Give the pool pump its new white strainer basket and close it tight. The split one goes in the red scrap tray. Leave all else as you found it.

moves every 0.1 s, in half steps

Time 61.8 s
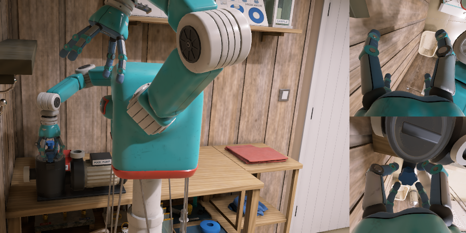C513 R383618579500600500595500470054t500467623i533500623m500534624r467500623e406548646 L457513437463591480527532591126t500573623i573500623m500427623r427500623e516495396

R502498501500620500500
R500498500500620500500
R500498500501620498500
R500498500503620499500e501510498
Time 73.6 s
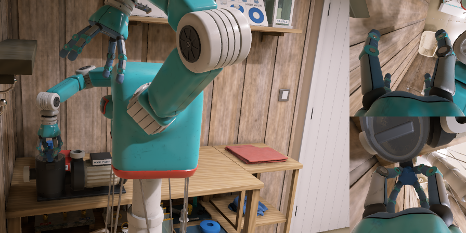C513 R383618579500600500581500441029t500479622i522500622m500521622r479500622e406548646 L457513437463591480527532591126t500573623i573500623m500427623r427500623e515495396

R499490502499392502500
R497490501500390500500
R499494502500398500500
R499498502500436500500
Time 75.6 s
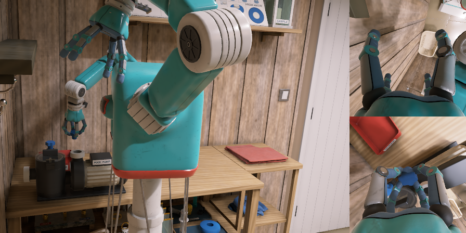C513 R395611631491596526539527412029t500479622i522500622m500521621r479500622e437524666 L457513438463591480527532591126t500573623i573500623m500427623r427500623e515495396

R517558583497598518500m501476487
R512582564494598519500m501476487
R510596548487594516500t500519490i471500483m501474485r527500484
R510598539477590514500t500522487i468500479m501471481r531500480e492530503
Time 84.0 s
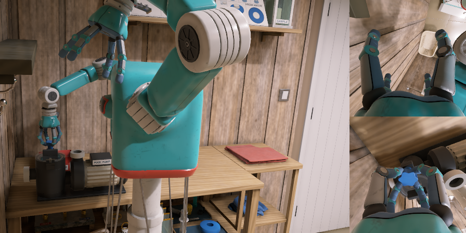C513 R370619616500600500575500434029t500480621i522500622m500522622r479500622e422539660 L456513437463591480527531591126t500573623i573500623m500427623r427500623e515495396

R503494503500394500500
R503494503500394500500
R503494503500392500500
R503494503500400500500
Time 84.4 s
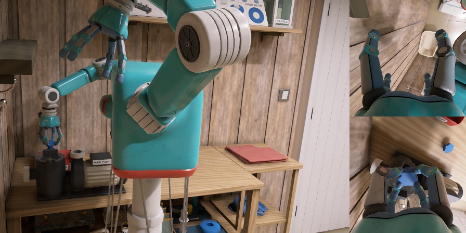C513 R371619616500600500600500507029t500479621i522500622m500522622r479500622e422539660 L456513437463591480527532591126t500573623i573500623m500427623r427500623e515495396

R503494503500438500500
R502494505500478500500
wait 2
Rt500519489i471500482m500471482r528500483
Rt500507497i489500496m500489496r511500496
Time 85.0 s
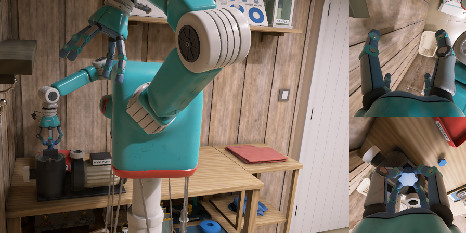C513 R371619616500600500594500535029t500479621i522500622m500522622r479500622e422539660 L456513437463591480527531591126t500573623i573500623m500427623r427500623e515495396

R502494505500506500500t500499500i501500500m500501500r499500500
R503496503500516500500t500498500i502500500m500502500r498500500
R503496503502538501500t500498500i503500500m500503500r498500500e496494498
R501498503503560499500t500497500i504500500m500503500r497500500
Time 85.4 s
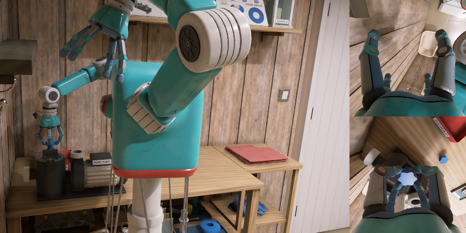C513 R371619616500600500596500527035t500476622i524500622m500524623r476500622e422538660 L457513437463591480527532591126t500573623i573500623m500427623r427500623e515495396

R501498503501588498500t500491500i508500500m500508500r491500500
R502498501500610500500t500490500i508500500m500508500r489500500
R502498501502618501500t500494500r493500500
R501498498502620501500t500498501
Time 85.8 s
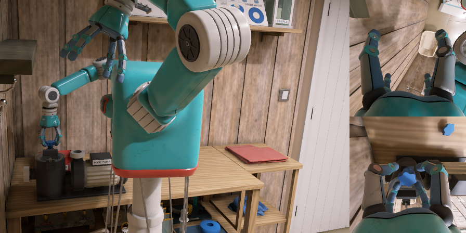C513 R371618617500600501591500459051t500467622i531500623m500531623r468500623e422538660 L457513438463591480527532591126t500573623i573500623m500427623r427500623e515495395

R501498498500620500500
R500498500500620500500e498498499
R500498500502620501500
R500498500502620501500
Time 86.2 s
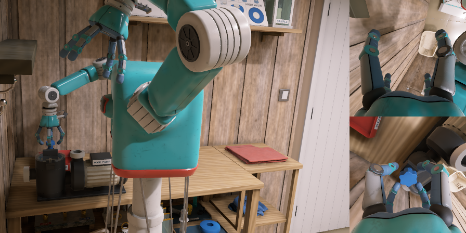C513 R371618616500600500514500401054t500466623i533500623m500533623r466500623e422539660 L457513438463591480527532591126t500573623i573500623m500427623r427500623e515495395

R503498499500620500500
R502498501500620500500
R502498501500620500500
R500498500501620498500e498498499
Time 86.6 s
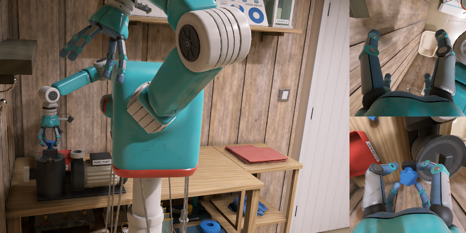C513 R371619616500600499432500427054t500466623i533500623m500533623r466500623e423540660 L457513437463591480527532591126t500573623i573500623m500427623r427500623e515495395

R500496500503620499500
R500496500502620501500
R502498501502620501500
R502498501500620500500
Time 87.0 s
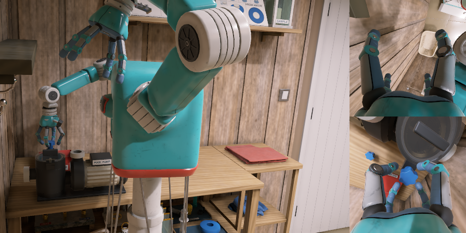C513 R371618616500600500400500508054t500466623i533500623m500533623r466500623e423540660 L457513437463591480527532591126t500573623i573500623m500427623r427500623e515495395

R500498500500620500500
R500498500502622501500
R500498500502620501500e498500499
R502498501502620501500
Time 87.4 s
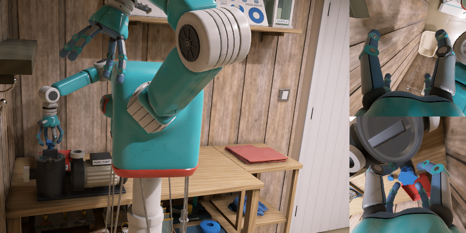C513 R371619616500600500444500583054t500466623i533500623m500533623r466500623e423540661 L457513437463591480527532591126t500573623i573500623m500427623r427500623e515495396

R502496501502620501500
R502496501500612500500
R501498498500570500500
R501498498500526500500
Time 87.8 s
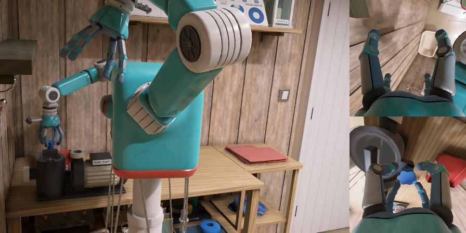C513 R371618616500600500512500599054t500466623i533500623m500533623r466500623e423541661 L457513437463591480527532591126t500573623i573500623m500427623r427500623e515495396

hold
hold
Rt500505500i497500501m500497501r503500501
Rt500512500i489500501m500489501r511500501
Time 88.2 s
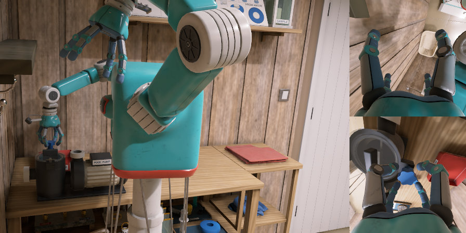C513 R371618616500600500517500598053t500467623i533500623m500533623r467500623e423541661 L457513437463591480527532591126t500573623i573500623m500427623r427500623e515495396

Rt500512500i489500500m500489500r511500500
Rt500503500i494500500m500493500r507500500
Rt500509496i487500495m500487495r513500495
Rt500517491i477500488m500477488r523500488
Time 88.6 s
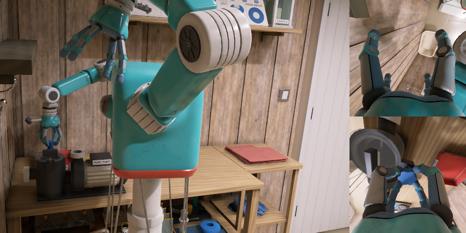C513 R371619616500600500517500599031t500477623i523500623m500522622r477500623e423541661 L457513437463591480527532591126t500573623i573500623m500427623r427500623e515495396

R501498503500496500500t500518491i476500487m500477487r524500487
R502496501500474500500t500519491i475500486m500477487r524500487
R502496501500448500500t500520490i474500485m500475486r526500485
R502496501500420500500t500522488i471500482m500473483r528500483e496490498
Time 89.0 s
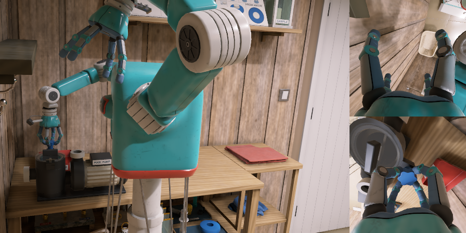C513 R371619616500600500490500600029t500478622i522500622m500521622r478500622e423541661 L456513437463591480527532591126t500573623i573500623m500427623r427500623e515495396

R502496501500400500500i471500483m500473484
R502496501500390500500i470500481m500472482r529500482
R503496499498388499500t500525486i467500478m500469479r532500479
R503496499498388499500t500527483i464500474m500466475r535500475
